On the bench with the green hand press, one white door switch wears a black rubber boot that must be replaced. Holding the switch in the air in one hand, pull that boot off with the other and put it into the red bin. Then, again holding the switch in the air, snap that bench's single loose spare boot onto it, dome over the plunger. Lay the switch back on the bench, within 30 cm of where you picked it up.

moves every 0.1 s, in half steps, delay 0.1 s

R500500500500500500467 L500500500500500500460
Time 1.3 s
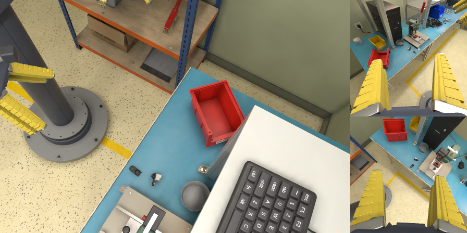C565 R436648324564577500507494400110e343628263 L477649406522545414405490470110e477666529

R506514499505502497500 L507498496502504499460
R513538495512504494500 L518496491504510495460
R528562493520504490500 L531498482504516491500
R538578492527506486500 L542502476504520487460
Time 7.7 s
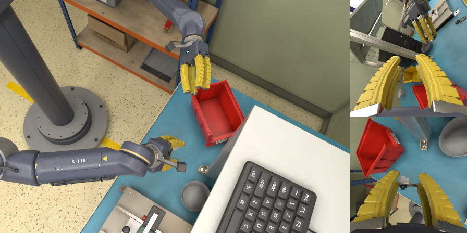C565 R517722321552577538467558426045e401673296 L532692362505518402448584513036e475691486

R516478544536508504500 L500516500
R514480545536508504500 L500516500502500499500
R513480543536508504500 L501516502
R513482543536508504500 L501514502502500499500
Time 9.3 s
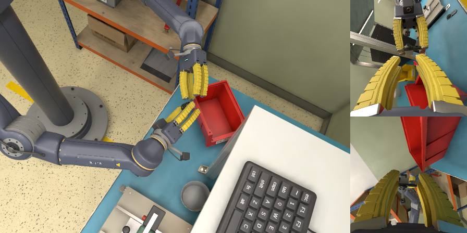C565 R528707351559520578450585516045e407690317 L532704362504523403449584517036e473693485

R500500500503500501500
hold
R500500500500500500500
L500502496
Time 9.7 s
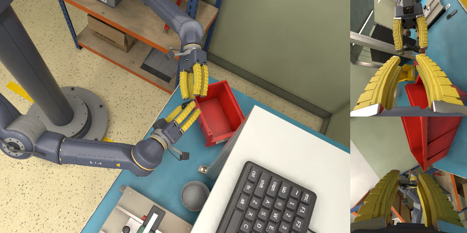C565 R528706351560518578450584519045e407690318 L532704362504523403449584517036e473693485

L501506479501502497500
L503510462503502496500
L504510460504502498500
L502510468
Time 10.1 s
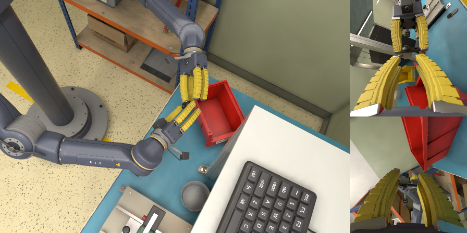C565 R528706351560518578450585519045e407690318 L533705356503524403451585519036e474692478

L500508478
L498504483
L499502489
hold
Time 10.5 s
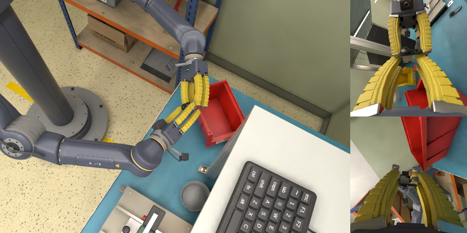C565 R528706351560518578450584519045e407690318 L533706353503524403451585519036e474691475

hold
L499500498500500500464
hold
hold
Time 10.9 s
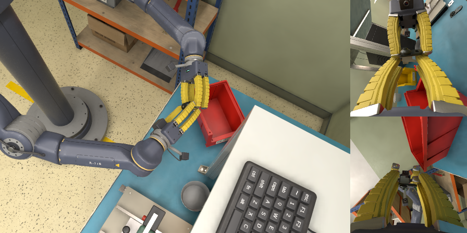C565 R528706351560518578450585519045e407690318 L533706352503524403450585519036e474691474

L497498499
hold
hold
hold
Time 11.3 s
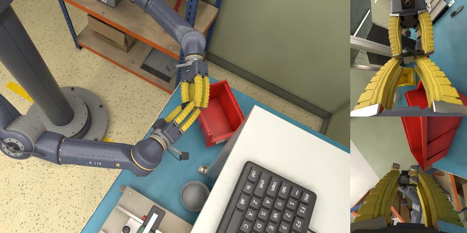C565 R527706351560518578450585519045e407691318 L533706352503524403450585519024e474691474

hold
hold
hold
R500500500500500500512
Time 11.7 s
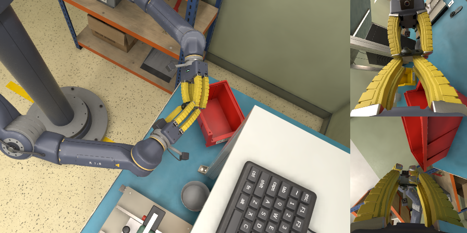C565 R528706351560518578450585518045e407690318 L533706352503524403450584519017e474691474

R496500497 L498500496
R484494490 L498504492
R474488484497500499500 L501510488503498501500
R475488477486502494500 L503514489513494509500
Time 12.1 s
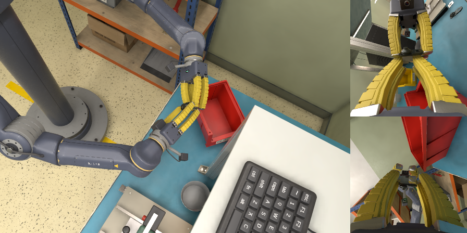C565 R526706350560518578450585518050e405691316 L533706352503524403450585519017e474691474

R487492475472504489500 L502514490523492518500
R499494476466506486500 L498514492525490523500
R503496476466504486478 L498516492528488524500e522464491
R507500474466504486500 L498516492528488524500
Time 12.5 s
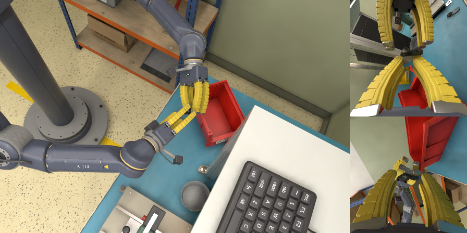C565 R523704345565528571458591502058e399690308 L533710349505539408438573528016e478684472

R511504477467504483500 L498516492529490526500
R513506478467502483500 L498516492529490526500
R514508479467502483500 L497514490528490524500
R515510481467502483500 L497512490528488524500
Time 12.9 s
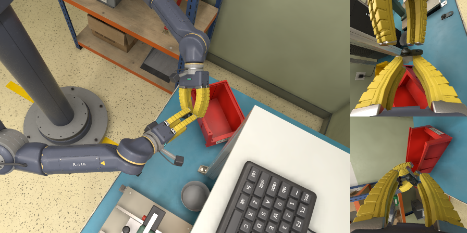C565 R526705339570537561469593479038e398688306 L532714347503558419424554536016e483675466

R513512486467500483500 L496512493528488524500
R513510486468500481500 L496510493528490524500
R512510487468500481500 L495510494525490523500
R509510491471500483500 L495506496524490521500
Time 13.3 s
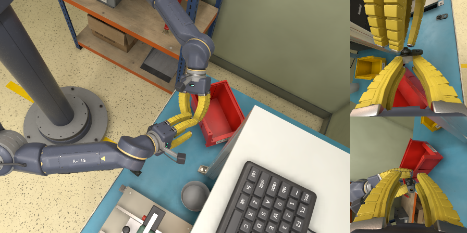C565 R528707337575541553480589459037e398687305 L532716346498572430414534538016e484668458

R506506495478500487500 L497506499520492517500
R504504495486500489500 L497502499515496512500
R503502496490500494500 L499502498509496509500
R501502497495500496500 L499502498
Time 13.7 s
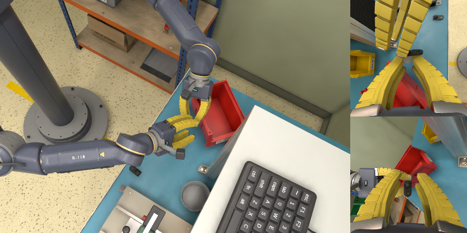C565 R530708335579541546489582444037e397688305 L531717345492580441408517536016e485661449

R499500498499500498500
hold
hold
R505506509498500501500
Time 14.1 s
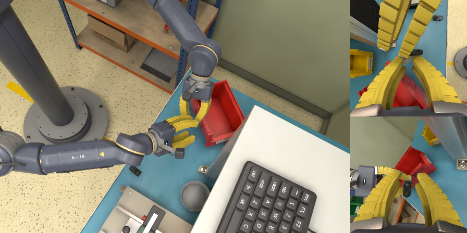C565 R530708335580541545491581442037e397688305 L531717345491581442408515535016e484661448

R509512518
R509512518499502503500
R506508512
R504504507500500500500
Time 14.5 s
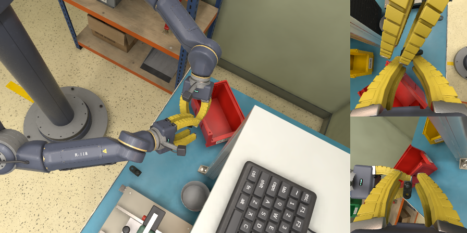C565 R531710337579542544490581442037e398689307 L531717345491581442408515535016e484661448

R501502502
hold
R499500498500500500463
R500500500
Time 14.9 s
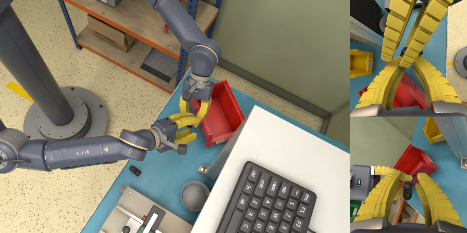C565 R531711338579542544490581442037e398689307 L531717345491581442408515535016e484661448

hold
hold
hold
hold
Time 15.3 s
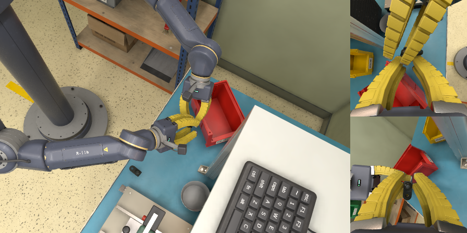C565 R531711338579542544490581442020e398689307 L531717345491581442408515535016e484661448

hold
hold
hold
hold
